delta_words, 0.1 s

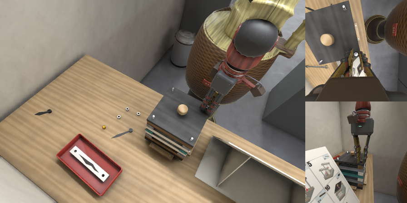R 239 502 325, 0 100 1, 67 -1 74, 20. Base. Camera 695, 7 83 55, 100 -8 0

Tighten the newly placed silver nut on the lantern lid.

R away 1 ccw 4 close 20
